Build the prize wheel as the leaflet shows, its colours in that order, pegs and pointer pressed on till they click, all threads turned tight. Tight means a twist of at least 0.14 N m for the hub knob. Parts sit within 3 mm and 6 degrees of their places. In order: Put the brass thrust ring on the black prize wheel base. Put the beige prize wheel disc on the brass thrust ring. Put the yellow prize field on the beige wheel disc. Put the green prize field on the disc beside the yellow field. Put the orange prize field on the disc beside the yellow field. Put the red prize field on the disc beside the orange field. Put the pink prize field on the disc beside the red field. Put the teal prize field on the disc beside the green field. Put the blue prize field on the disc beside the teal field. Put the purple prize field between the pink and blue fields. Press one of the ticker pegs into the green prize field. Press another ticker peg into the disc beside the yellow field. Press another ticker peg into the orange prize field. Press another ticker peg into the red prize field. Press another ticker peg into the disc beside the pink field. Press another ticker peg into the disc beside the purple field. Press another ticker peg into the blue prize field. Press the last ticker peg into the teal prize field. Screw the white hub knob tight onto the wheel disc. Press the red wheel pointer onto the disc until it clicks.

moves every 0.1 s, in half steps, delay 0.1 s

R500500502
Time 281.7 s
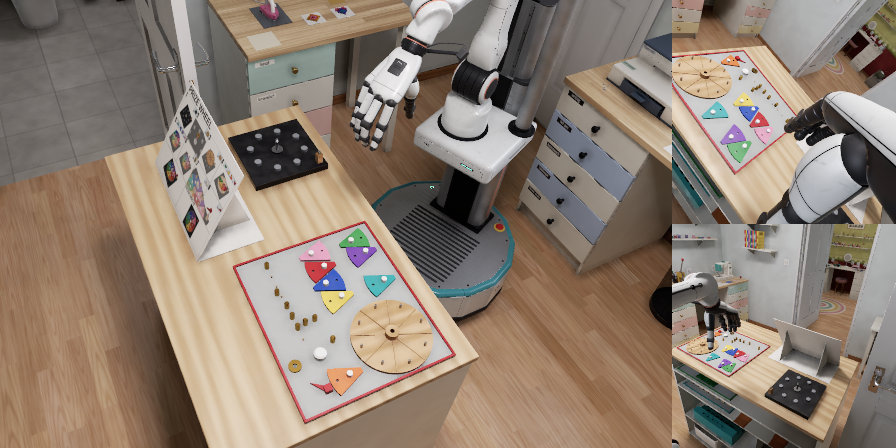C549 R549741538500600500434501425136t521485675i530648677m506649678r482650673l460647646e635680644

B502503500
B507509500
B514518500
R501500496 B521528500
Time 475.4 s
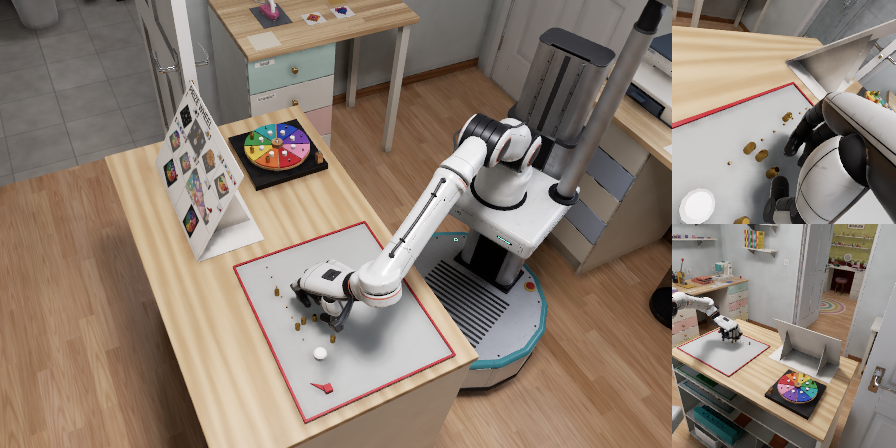C549 R504809442495600505425493566016t524540654i524593656m509561605r486557594l469555585e596714499

hold
hold
R500508502t500505500i500496500
R497518504
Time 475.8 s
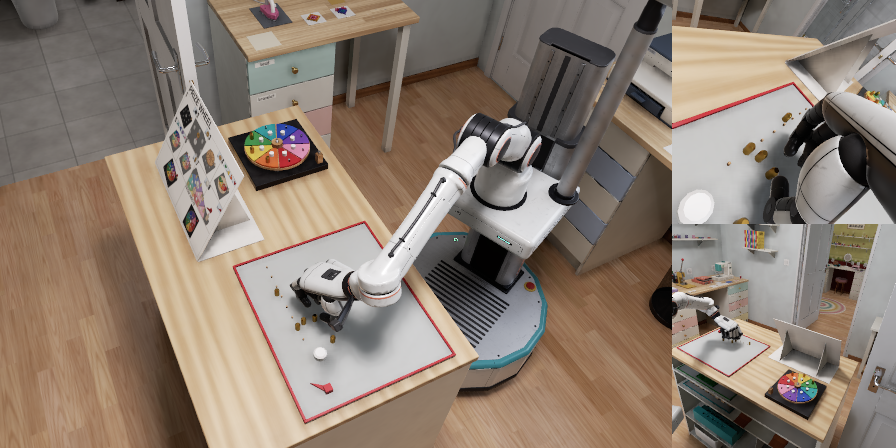C549 R503809442494600504425493566015t524541654i524593656m509561605r486557594l469555585e596715499

R497526504i500496500
R500526502t500502500i500495500
R502518502
R502508502t500502500i500495500
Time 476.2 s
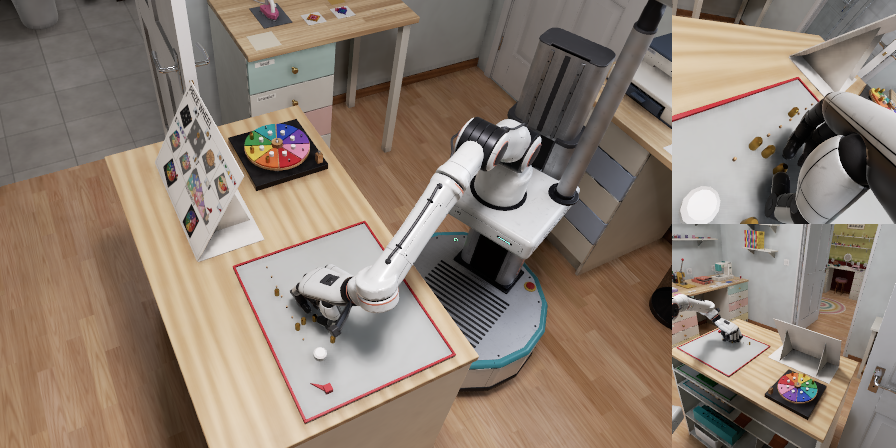C549 R503815442495600505425493566009t524545654i525588656m509561605r486557594l469555585e595716498

R502502502t500502500i501495500
Rt500503500i501495500
Rt500503500i501495500
Rt500504500i500495500
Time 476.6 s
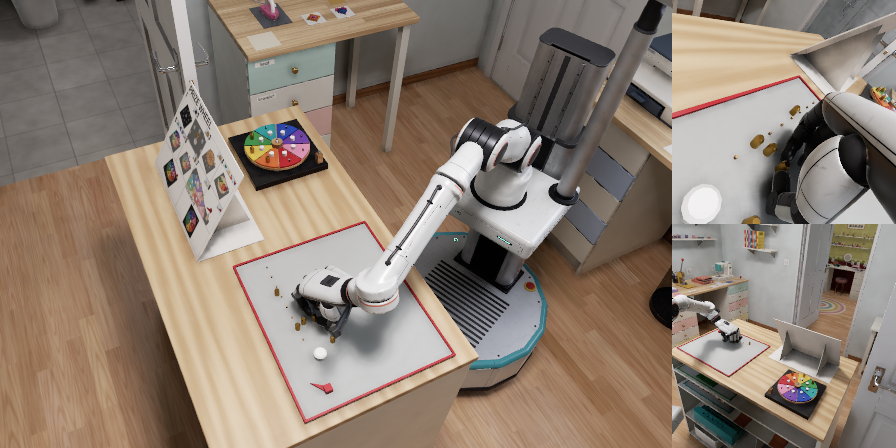C549 R503815442495600505425493566003t524547654i526583657m509561605r486557594l469555585e595717498

Rt500504500i500495500
Rt500499500i500499500
Rt501504498i501496497m500500498r500500498l501501498
Rt501508495i502491494m500499495r500500496l501501496
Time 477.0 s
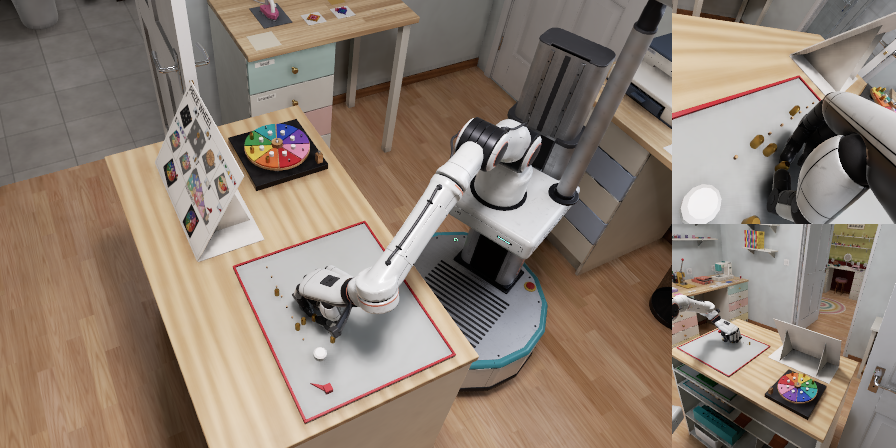C549 R503815442495600505425493566001t524549655i526580657m509561605r486557593l470555584e595717498

Rt502512494i502489493r500500496
Ri502490495m500500495r500500496l501501496
Rt501512495i502489495m500500495r500500496l501501496
R500494502r500500496
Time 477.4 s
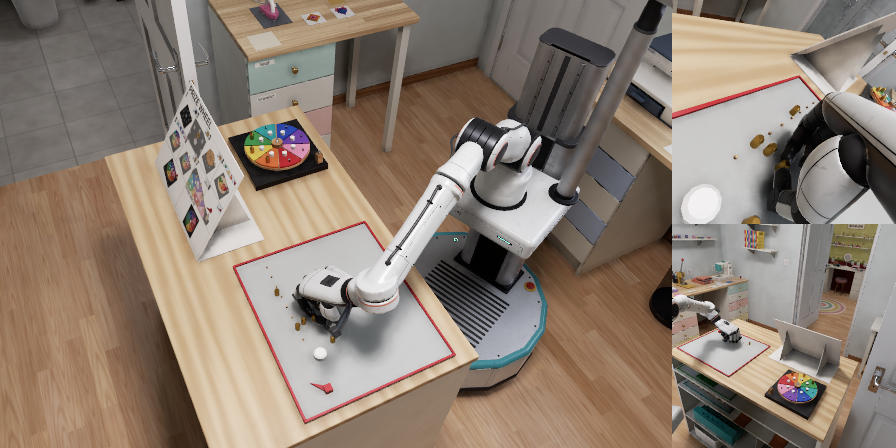C549 R503815442495600505425493566000t525550653i526578655m509561599r486557589l470557580e595717498

R500488502m500500496r500501496l500501497
R502478502m500500496r500501496l500501497
R502468502
R500456502m500501496r499501496l500501497
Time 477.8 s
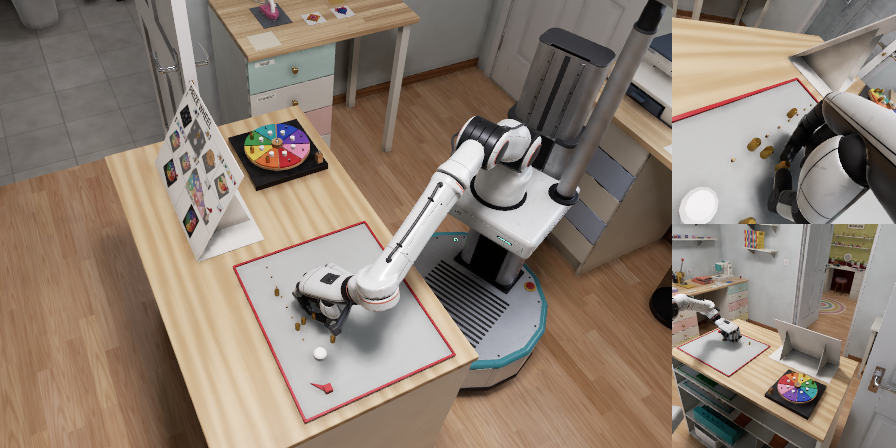C549 R503812442495600505425493566000t524550654i526578656m509561594r486558584l470558576e595716498

R500446502
R501428508500504500500
R497412516500510500500m500502498r500502498l500501499
R493416541500516498500
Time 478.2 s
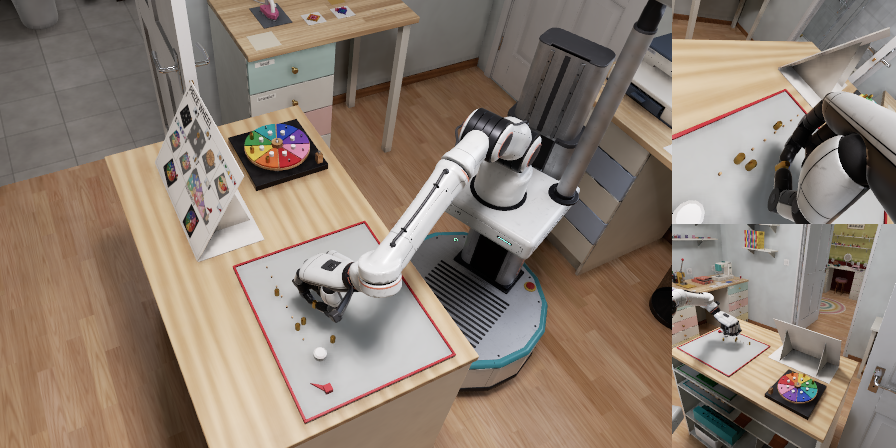C549 R503796444494600504427493568000t524550653i526578656m509562590r486559580l469559573e597711501

R490430569500520498500
R486450593500522498500
R484468603502522500500
R482484606502522500500
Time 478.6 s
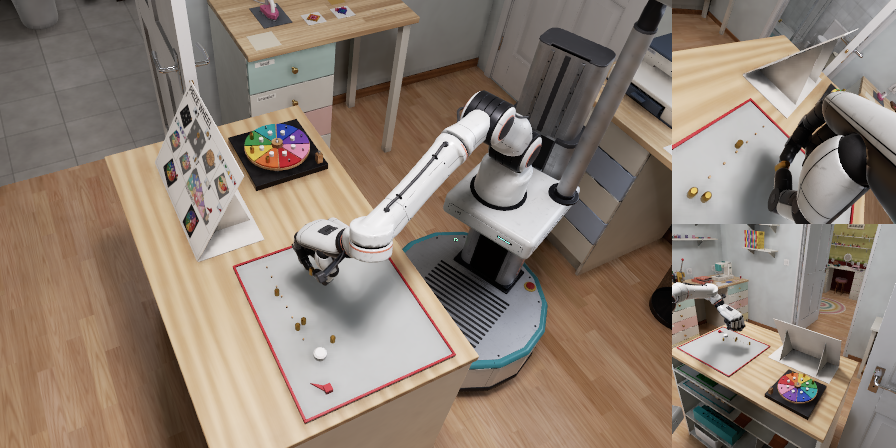C549 R500785459495600504437494578000t524551653i526578656m509564589r486560579l469560573e597705507

R483492609502524498500
R483498609502524498500
R483500609502522500500
R485500611502522500500
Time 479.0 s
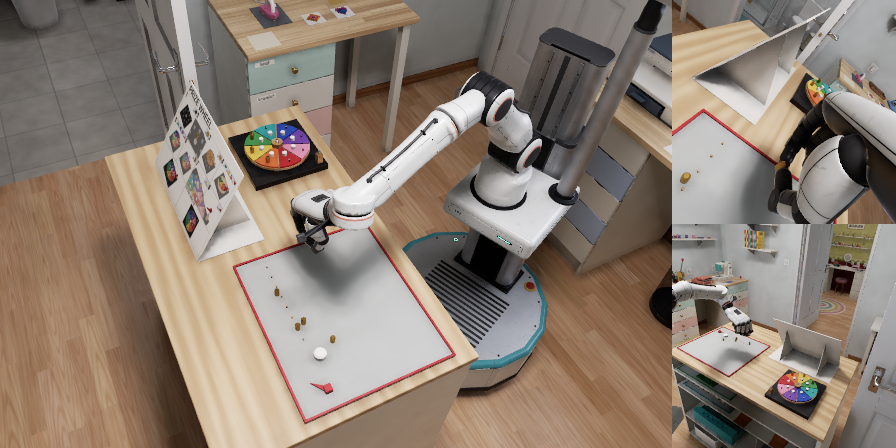C549 R497784482496600505451494587000t524551653i526578656m509564589r486560579l469560573e596700517

R485498609502522498500
R483500609502524498500
R483500609502524500500
R483500607502522500500
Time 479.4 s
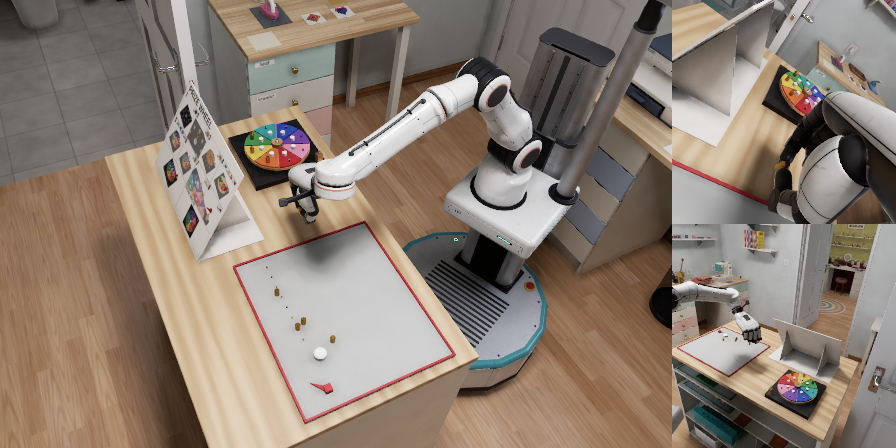C549 R493784506498600505467494594000t524551653i526578656m509564589r486560579l469560573e595696526

R485498609502522500500
R485500607502522498500t503511495r499501500
R483498609504522499500
R484498605502522500500
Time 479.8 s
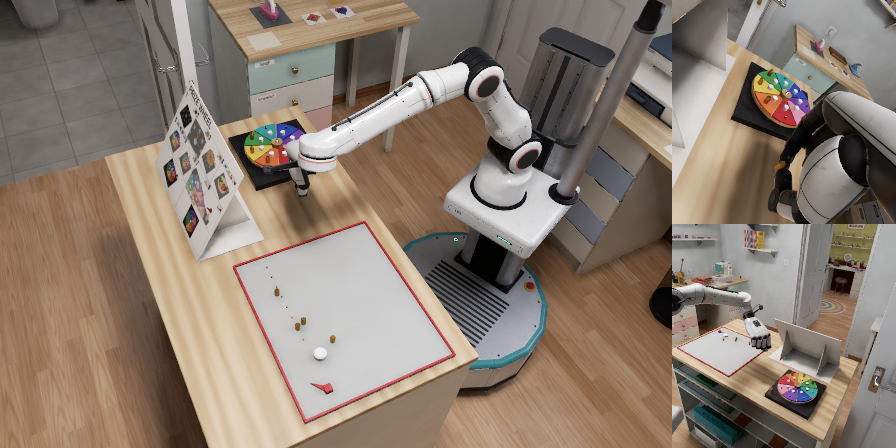C549 R489784532499600506485494599000t524550653i526578656m509564589r485561580l469560573e591695535

R486500605502522500500
R485500607502522500500
R485502607502522500500
R486510603502522500500
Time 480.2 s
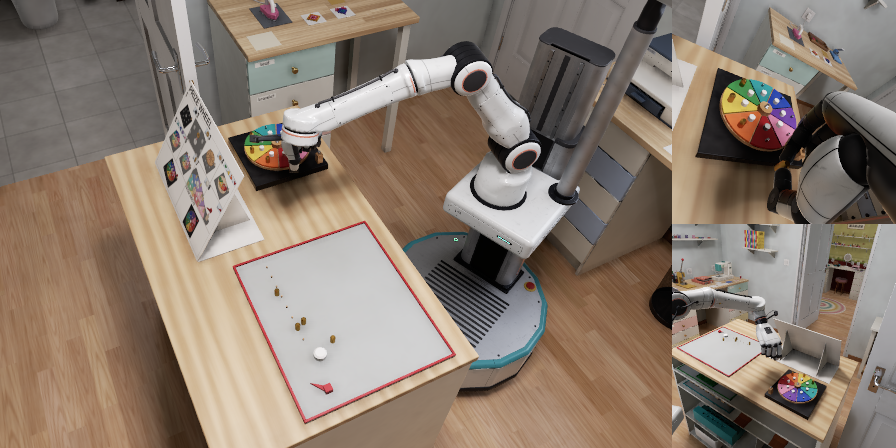C549 R485784553500600506500494600000t524550653i526578656m509564589r485561580l469560573e588696540

R487524597502522500500
R489546573502520500500
R493566550502518500500
R498564522
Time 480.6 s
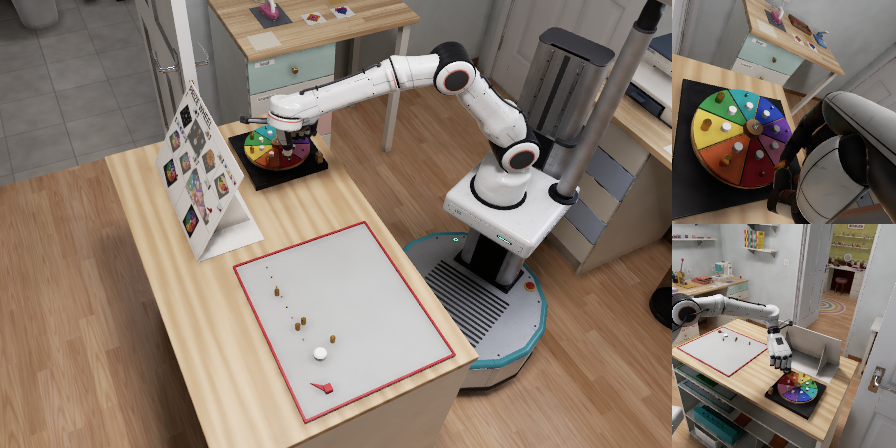C549 R482792571502600506516494599000t524550653i526578656m509564589r485561580l469560573e581701547

R501550506502504502500
R504526499
hold
R502496498
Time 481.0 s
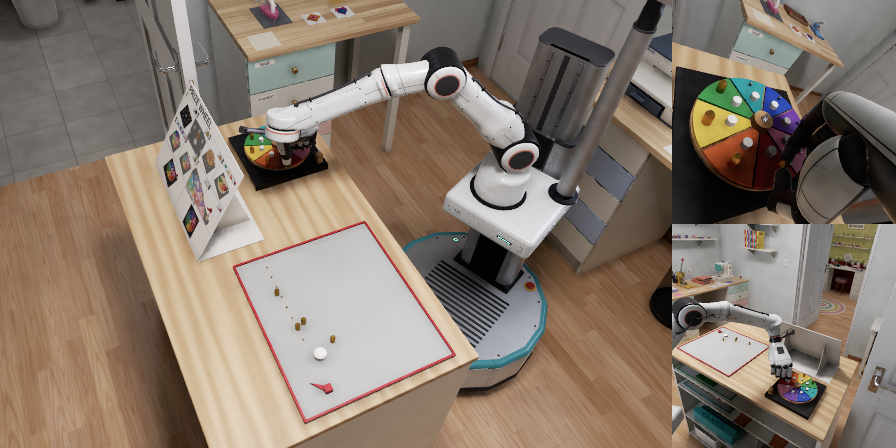C549 R482801573501600506519493598000t524550653i526578656m509564589r485561580l469560573e576705548

hold
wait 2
R504498499
R505496497
hold
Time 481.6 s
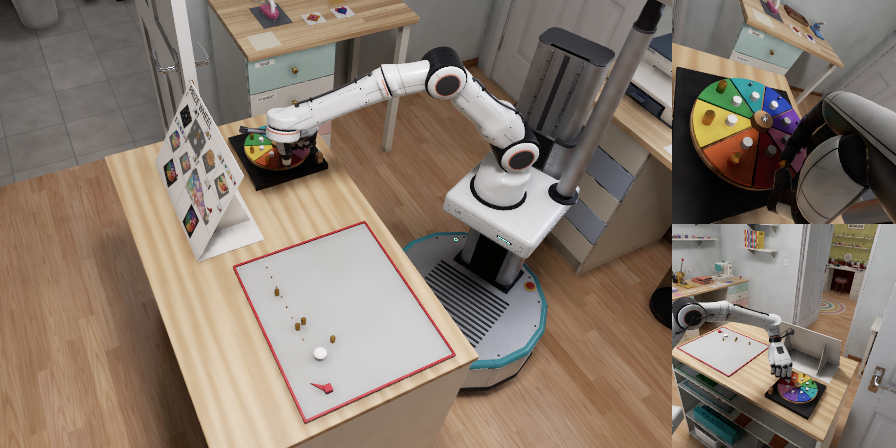C549 R482801573501600506519493598000t524550653i526578656m509564589r485561580l469560573e577705547

hold
hold
R504502503
R506504503
R506504501
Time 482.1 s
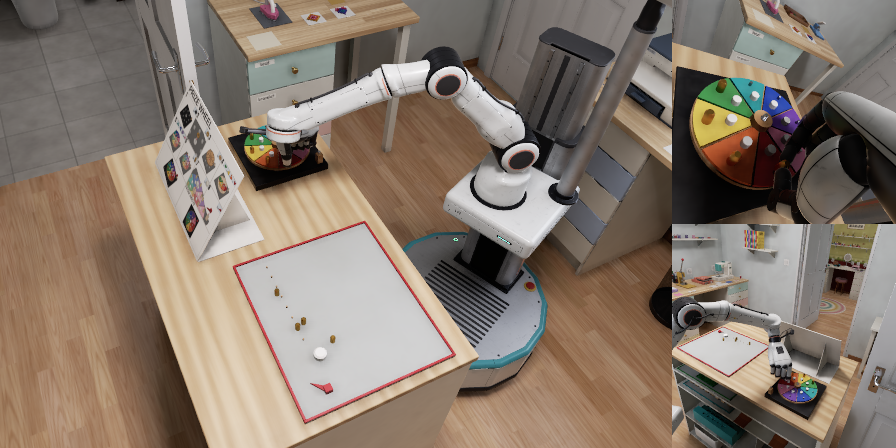C549 R483802573501600506519493598000t524550653i526578656m509564589r485561580l469560573e577705547

R504502501
R504504501
R504504501
R502504500
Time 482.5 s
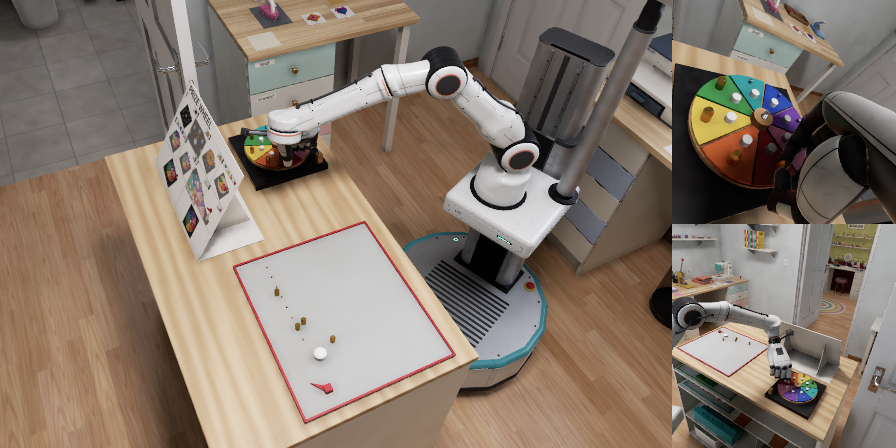C549 R483803573501600506519493598000t524550653i526578656m509564589r485561580l469560573e577705547

R502504500
hold
R502502500
hold
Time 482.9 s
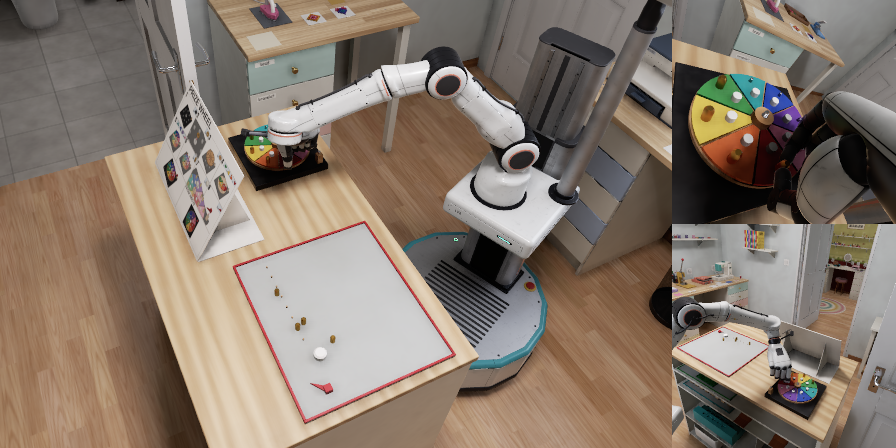C549 R483803573501600506519493598000t524550653i526578656m509564589r485561580l469560573e577705547

hold
R502508500
R502514500
R502518500
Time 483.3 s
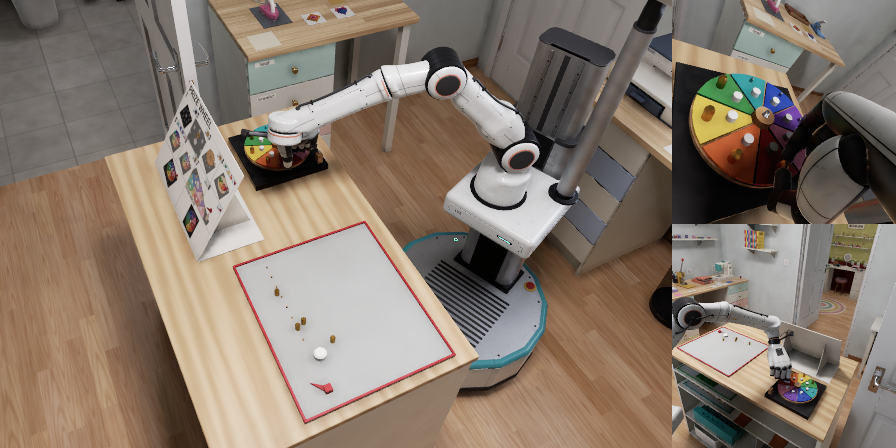C549 R483804573501600506519493598000t524551653i526578655m509564589r485561580l469560573e576705547

R502520500
R504518501
hold
R502510500t502511498
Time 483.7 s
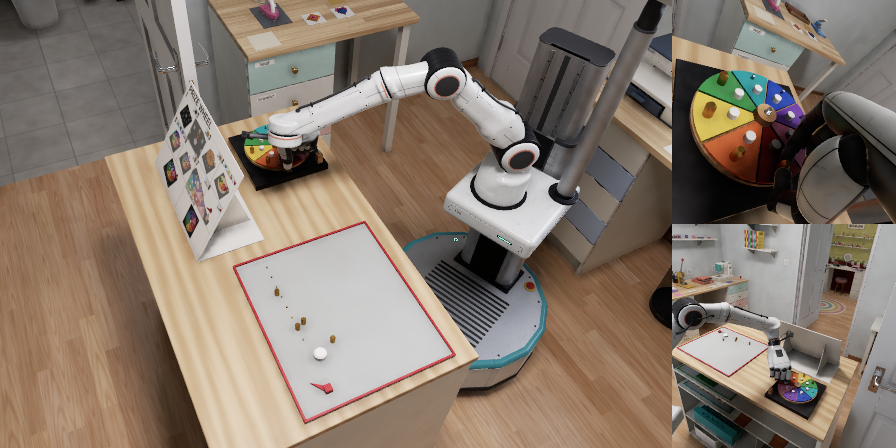C549 R483806573501600506519494598000t524551652i526578655m509564589r485561580l469560573e576705547

hold
Rt502508498i502492496
R502508500t501503499i501497499
R502506500t500499500i499500500
R502504500t500498500i499501500
R502502500t500498500i499501500
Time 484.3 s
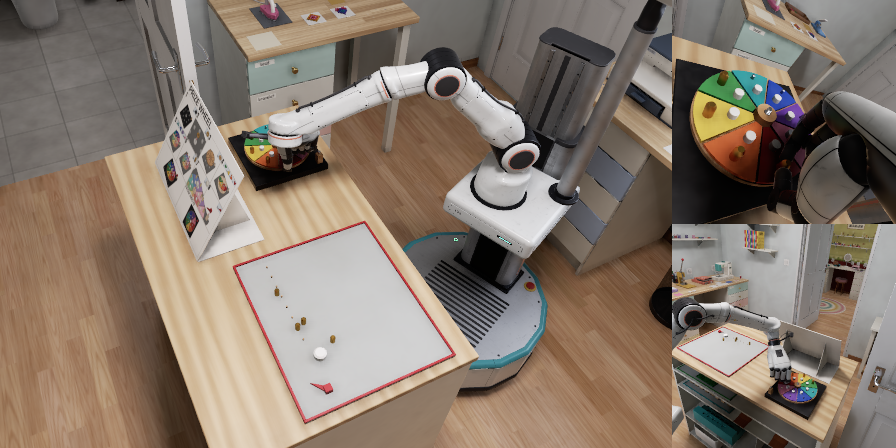C549 R483806573501600506519494598000t524550652i527579656m509564589r485561580l469560573e576705547

R502498500t501498500i500502500
R502494500t500494501i499508500m500499502r500499502l500499502
R502476500t500489501i498515500m500499508r500498506l500500504
R502452500t499490502i498513501m500497511r500498505l500498505
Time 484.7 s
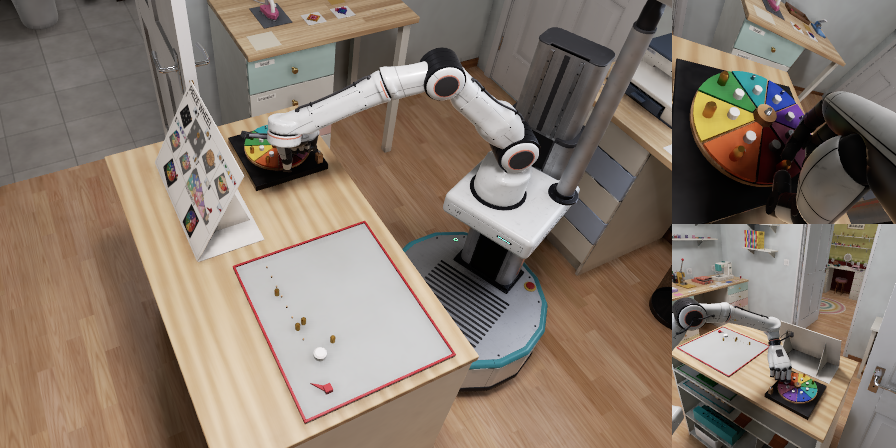C549 R483805573501600506519493598007t524545653i526584655m509563590r485560581l468559574e576705547

R504426499500498500500t500496501i499506501m499498510r500498509l502497508
R503414492500496500500t500501501m499500508l502496505
R506418465500490500500r500499507l501499503
R510434433500484498500r500500503l500500503
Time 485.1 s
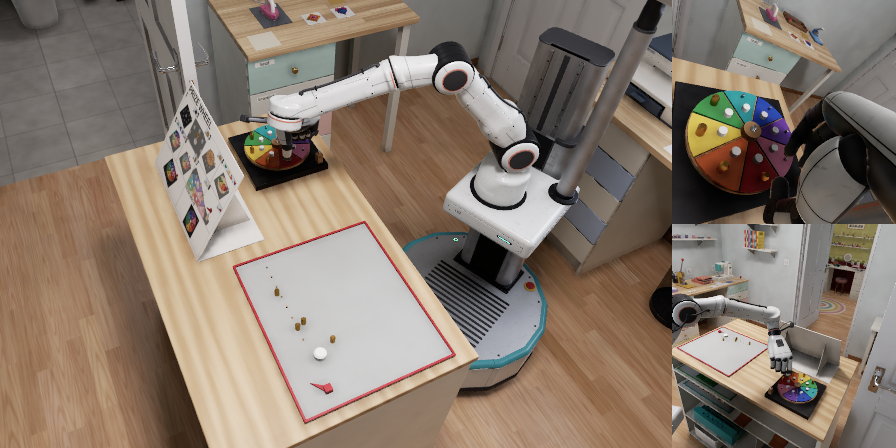C549 R483787570501600506515494599017t524539655i524594656m509562603r486557591l470555582e582700547

R513458411502484498500m500500502r500500503
R513480401502484500500
R514494395500482500500
R514498397498482500500
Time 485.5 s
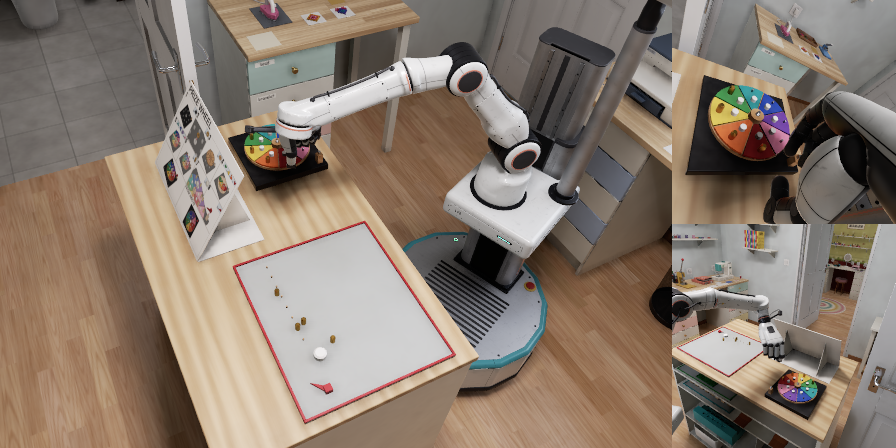C549 R485781549500600508502492600017t524540655i524594656m509561605r486557594l469556584e587697540

R514500395498482500500
R514500397498484500500
R514500395498484500500
R514498397498482500500
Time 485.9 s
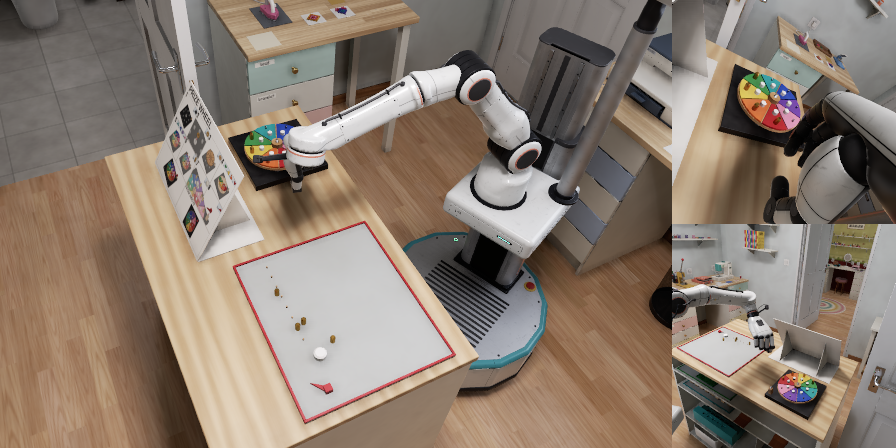C549 R488781526499600508489492599017t524540655i524594656m509561605r486557594l469556584e589698531

R514498397498482500500
R514500399498482500500
R514500399498482500500
R514498397498482500500
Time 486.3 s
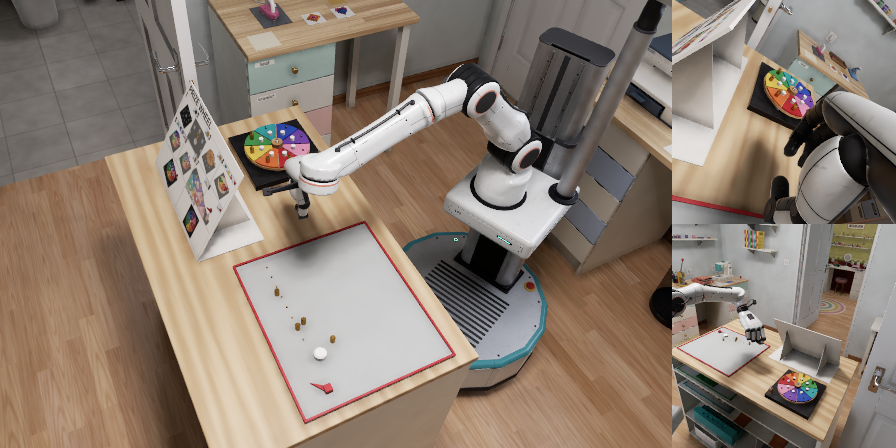C549 R491781502499600508475492597017t524540655i524594656m509561605r486557594l469556584e590701523

R514498399498484500500
R514500399498482500500
R512500397498482502500
R512500398498482502500
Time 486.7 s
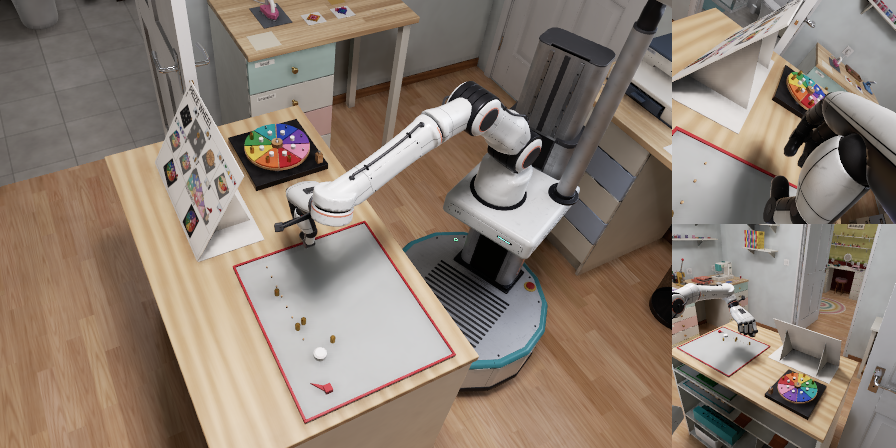C549 R493781482498600508464492593017t524540655i524594656m509561605r486557594l469556584e590705515

R513502401498482500500
R514508399498482500500
R511518402496484501500
R511528404496484501500
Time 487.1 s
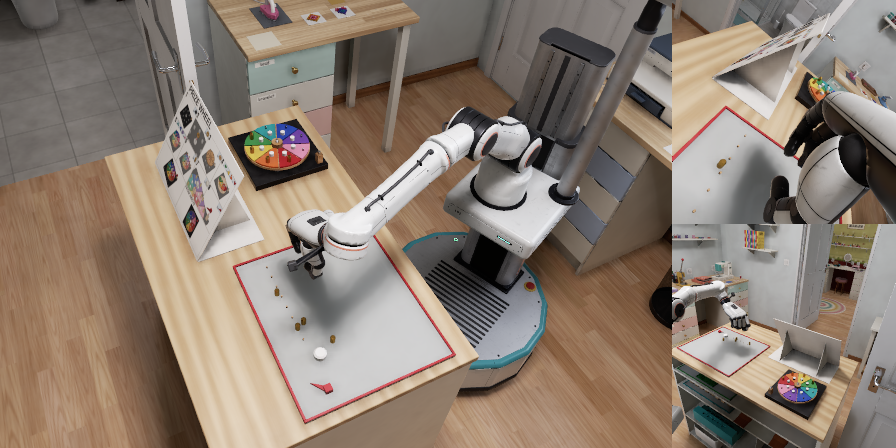C549 R496783459497600507452492588017t524540655i524594656m509561605r486557594l469556584e589715504

R509546412498482500500
R508564428498482500500
R504576452498482502500
R502578476498486502500
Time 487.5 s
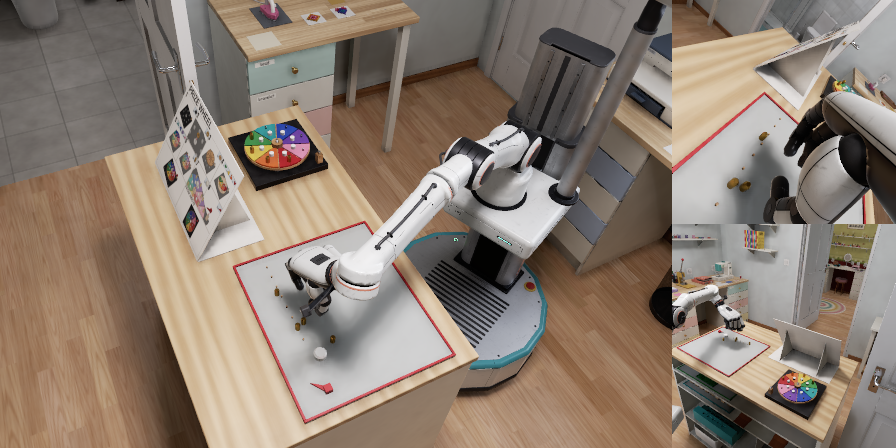C549 R498797440497600507440492580017t524540655i524594656m509561605r486557594l469556584e589729493

R499570492496492501500
R498554500
R499526504
hold
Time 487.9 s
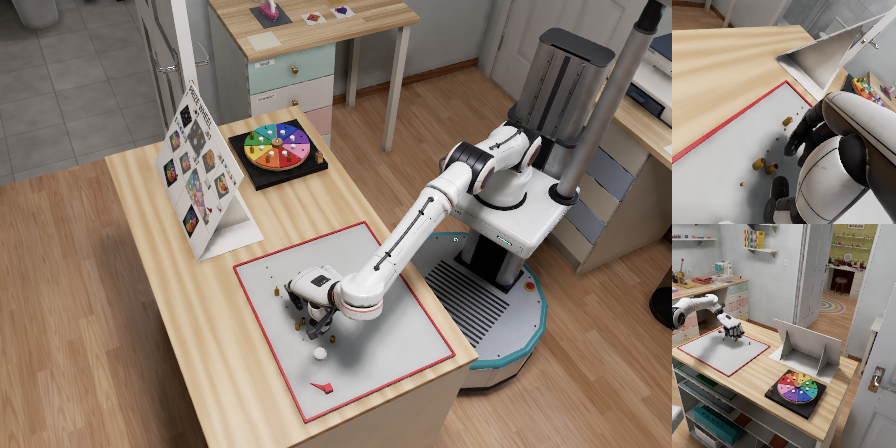C549 R498809438496600506437493577017t524540655i524594656m509561605r486557594l469556584e589730492

hold
hold
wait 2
R499500504
R499500506
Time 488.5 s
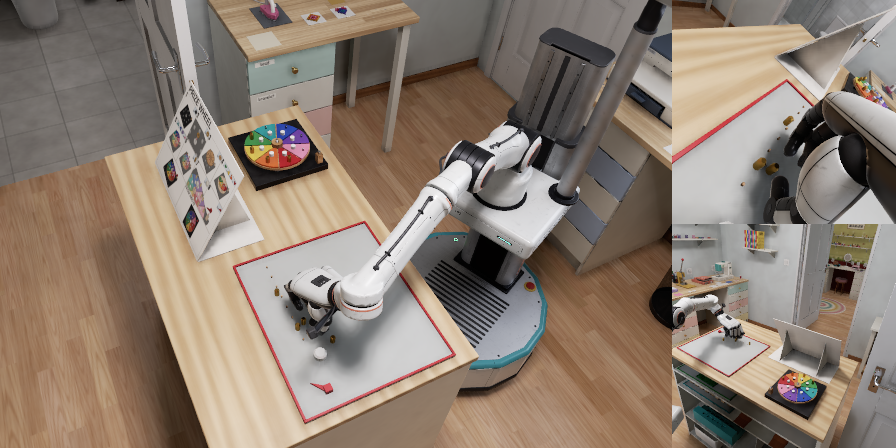C549 R498809439496600505437493577017t524540655i524594656m509561605r486557594l469556584e589729493

hold
R500498502
hold
hold
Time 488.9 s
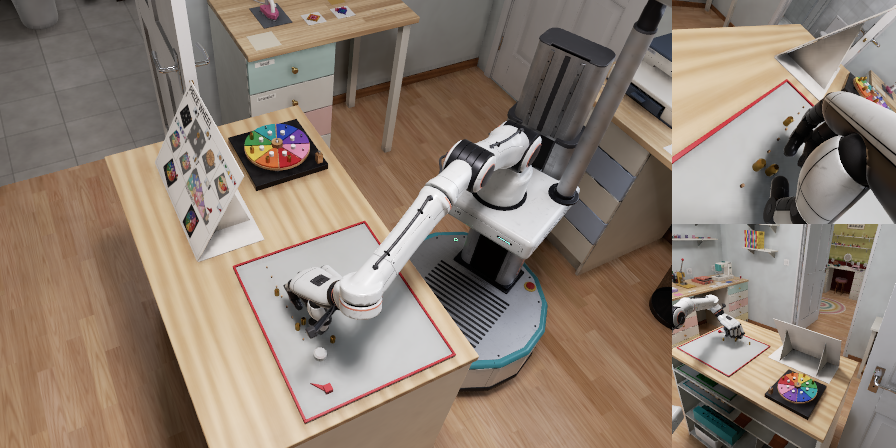C549 R498809439496600505437493577017t524540655i524594656m509561605r486557594l469556584e589729493

R495500505t501504500i501495500
R491502507
R493508505i500495500
R500514502t500502500i500495500
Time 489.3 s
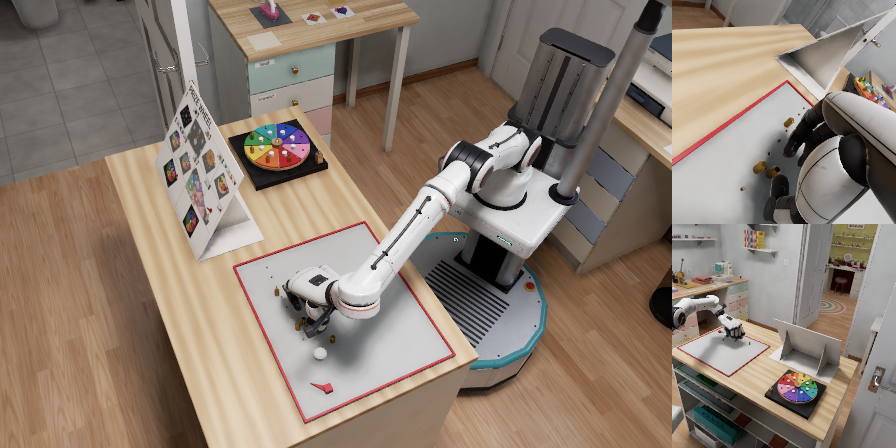C549 R497810440496600505437493578012t524543655i525591657m509561605r486557594l469556584e589730493

R502520502i500495500
R502522502t500502500i501495500
R502518502t500503500i501495500
R502510502t500504500i501495500
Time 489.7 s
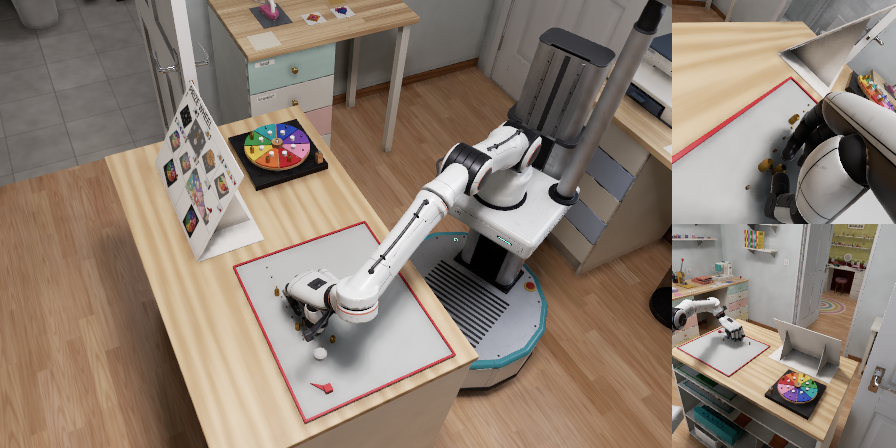C549 R496814440496600505437493578008t525545655i525586657m509561605r486557594l469556584e588731492

Ri500495500
R500500502t500504500i500495500
Rt499504500i500495500
Rt500500499i500499499
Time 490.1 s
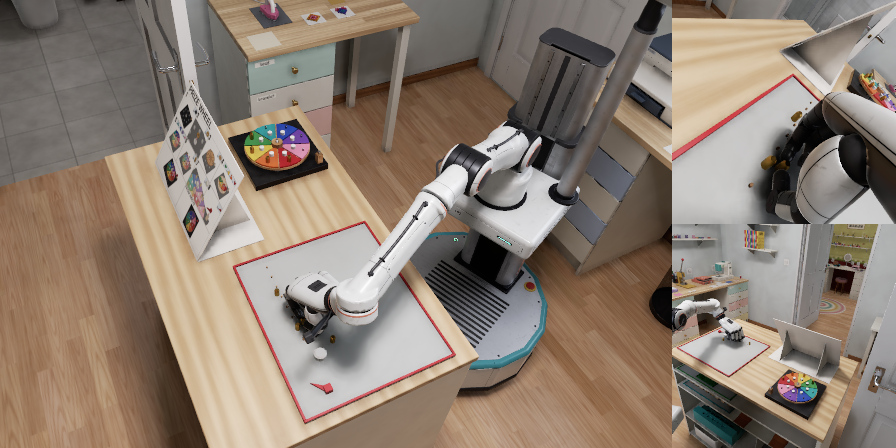C549 R496816440496600505437493577001t525548655i526581657m509561605r486557594l469556584e588732492

Rt501504497i501495496m500500498r500500498l501500499
Rt502508495i502491494m500500495r500500496l501501496
Rt501512495i502488494r500500496
Rm500500495r500500496l501501496
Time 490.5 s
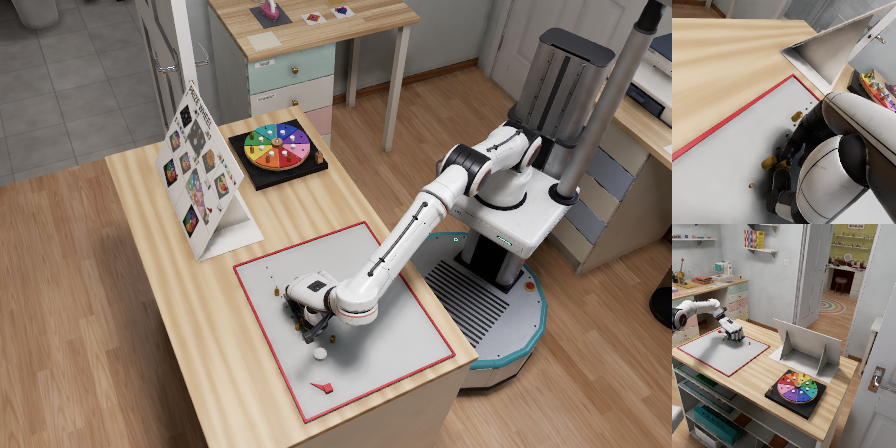C549 R496816440496600505437493578000t525550654i526579656m509561603r486557592l470556583e588732492

Rt501512496i502489495m500500496r500500496l501501497
Rm500500496r500501496l501501497
Rt502512495m500500496r500501496l500501497
R502494500m500500496r500501496l500501497
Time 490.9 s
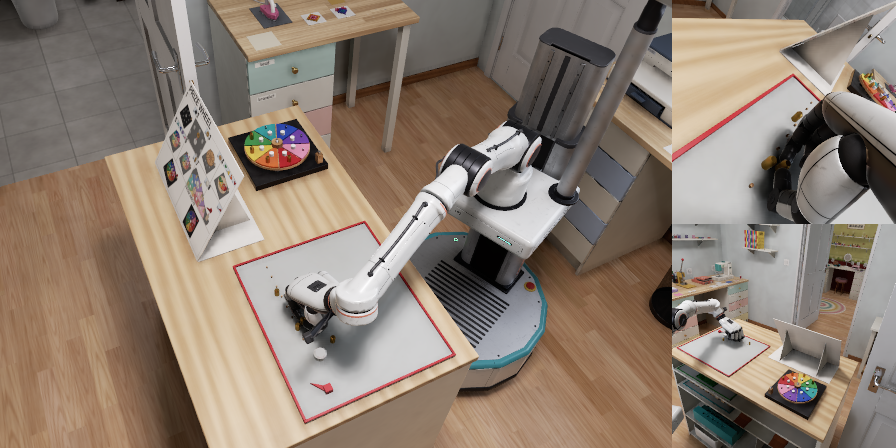C549 R496816440496600505437493578000t524551654i526578656m509562597r486558587l470558578e588732492

R502486500m500500496r500501496l500501497
R502476502m500500496r500501496l500501497
R501468504
R501460508m500501497r500501497l500500498
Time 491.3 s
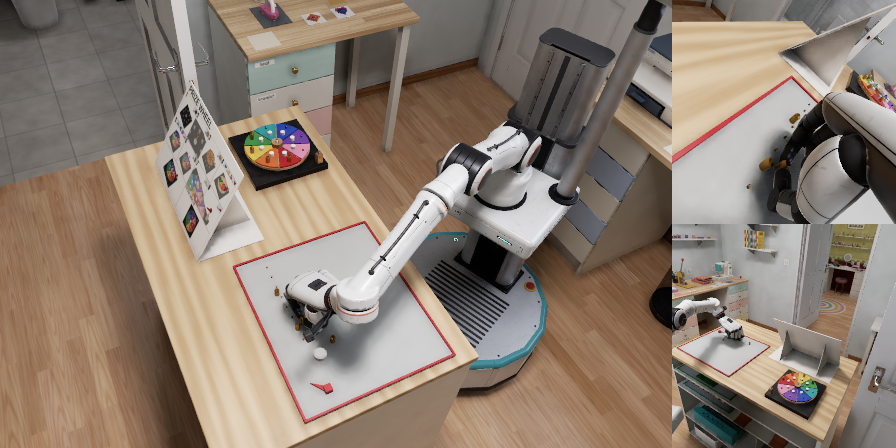C549 R496813440496600505437493577000t524551654i526578656m509562592r486559582l469559574e588731492

R499450518500502500500
R500448549500504500500m500502498r499502498
R498452579500504500500
R497464599500504500500
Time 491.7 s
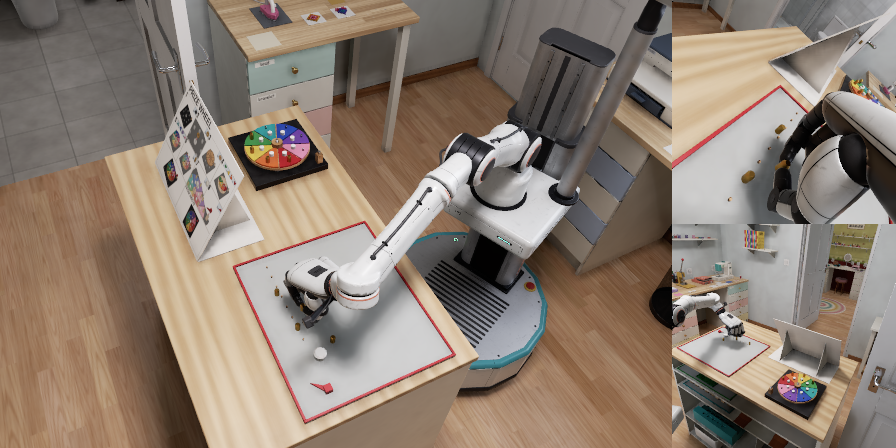C549 R496804445496600505438493578000t524551654i526578656m509563589r486560580l469559572e590723496

R498480607
R499492611502504498500
R499496611502506498500
R497498609
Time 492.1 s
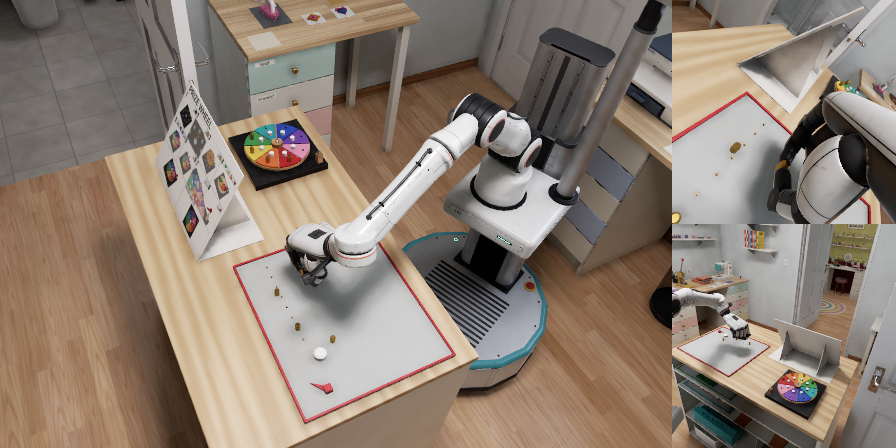C549 R496799467496600505440494580000t524551654i526578656m509564589r485561579l469559572e593706510

R497498609502504500500
R497498611502504500500
R497498611502504500500
R497498613502504500500
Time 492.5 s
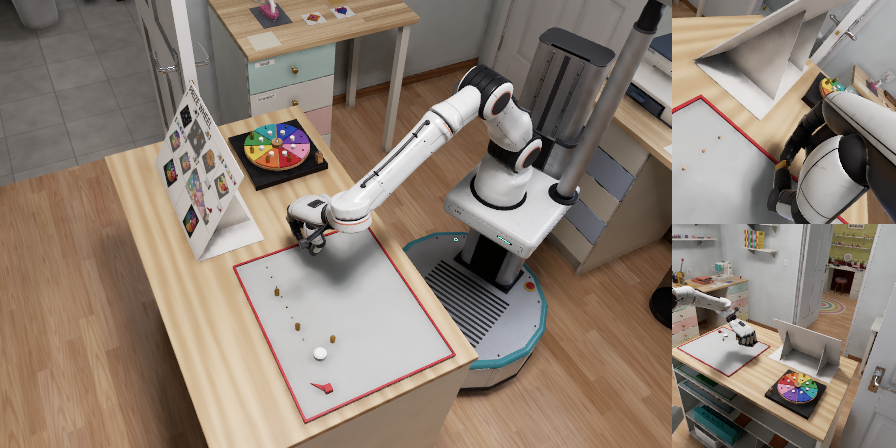C549 R495799495496600505442494581000t524551654i526578656m509564589r485561579l469559572e597695525

R499496609502504500500
R500496608502504500500
R498498607502504500500
R497498611502506500500
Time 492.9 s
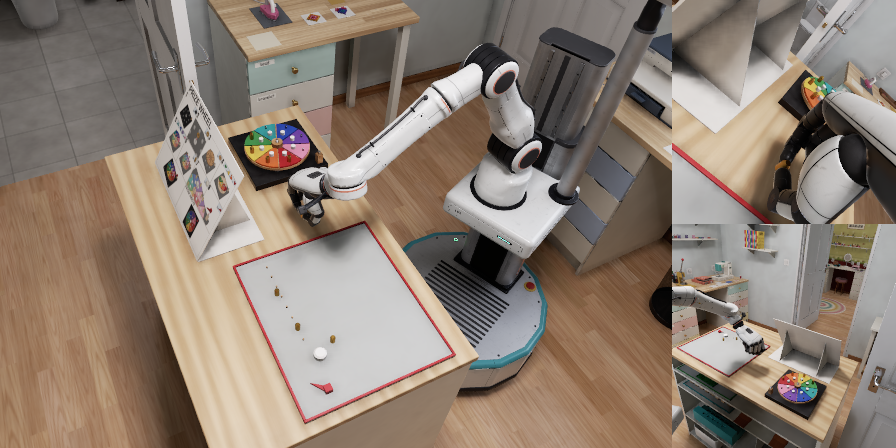C549 R494799519497600505444494583000t524551654i526578656m509564589r485561579l469559572e600690535

R497498611
R497496609502504502500
R499496609502504502500
R499498611502504500500
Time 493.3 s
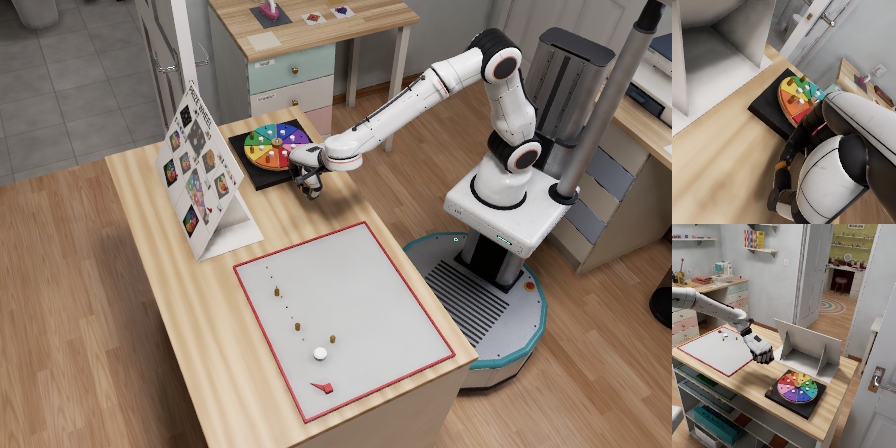C549 R493799540497600505447494584000t524551654i526578656m509564589r485561579l469559572e603687542

R497498609502504500500
R497498609502504502500
R500496608502504502500
R498496605504504501500
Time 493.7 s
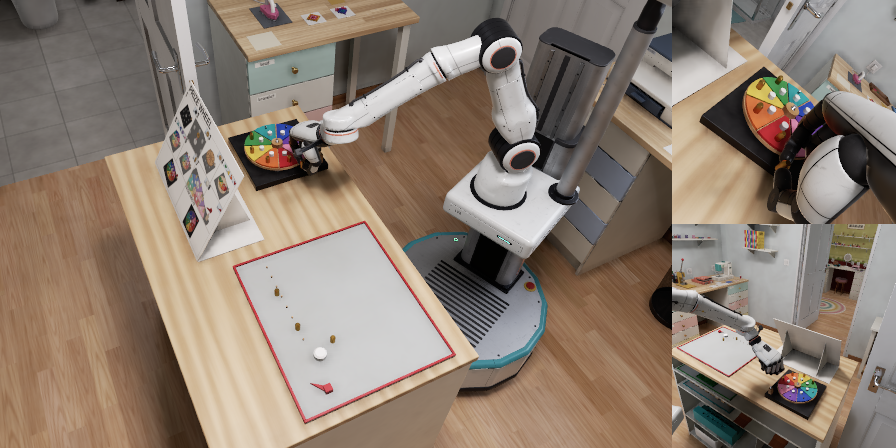C549 R493799564497600505448495586000t524551654i526578656m509564589r485561579l469559572e604685550

R498500595504504501500
R498510569
R501516543502504502500
R501512518
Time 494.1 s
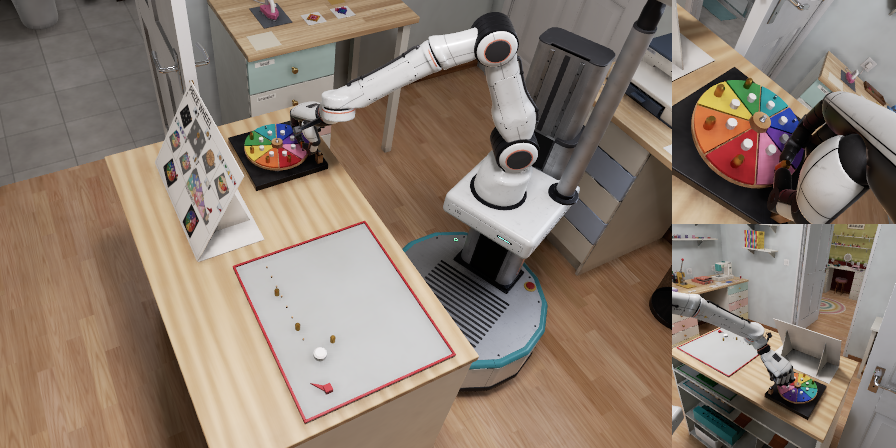C549 R492800586497600505451494587000t524551654i526578656m509564589r485561579l469559572e603686556

hold
hold
R502498498502500500500
hold
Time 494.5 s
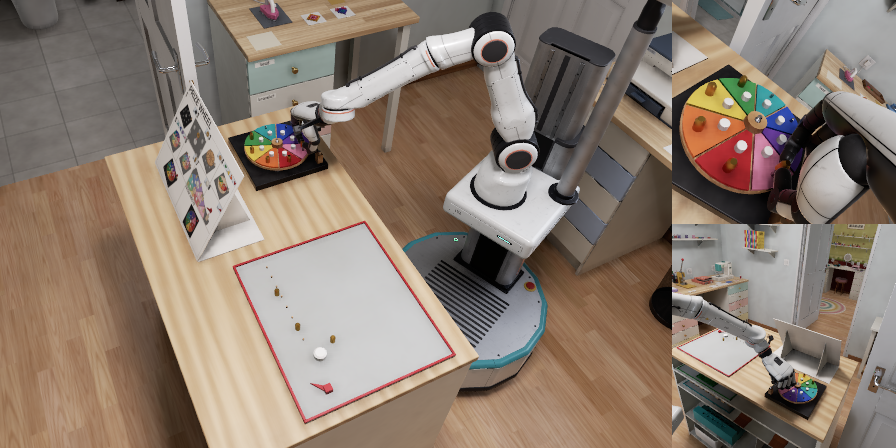C549 R492801587497600506452494587000t524551654i526578656m509564589r485561579l469559572e603686556

R503500496
R503500494
R503502496
R502504498
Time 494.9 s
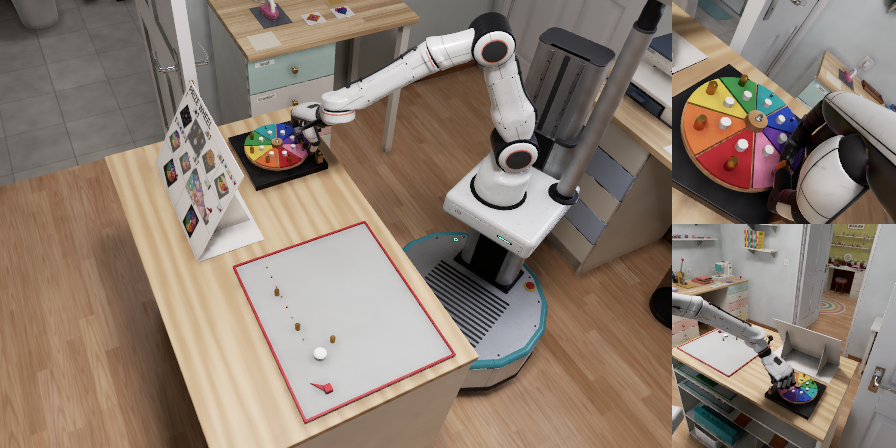C549 R492802586497600506452493587000t524551654i526578656m509564589r485561579l469559572e603686556

R502504498
R500504498
R500504500
R502504502t503511495
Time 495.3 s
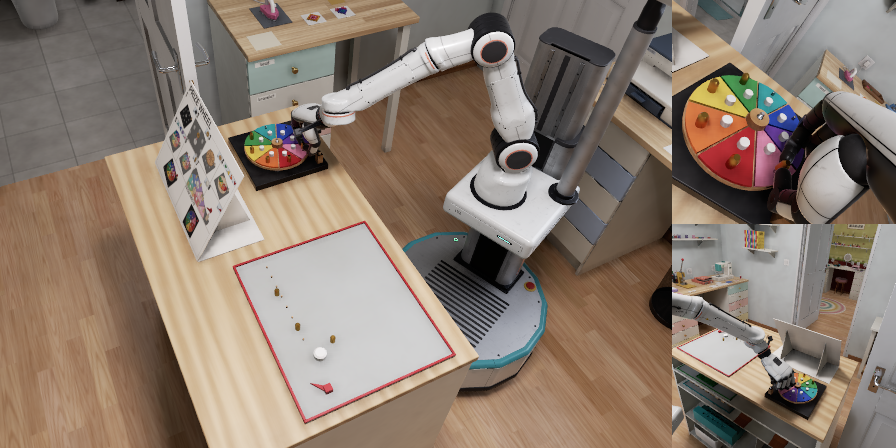C549 R492803586497600506452493587000t524551654i526578656m509564589r485561579l469559572e602686556

R502504502
R502506498
hold
hold
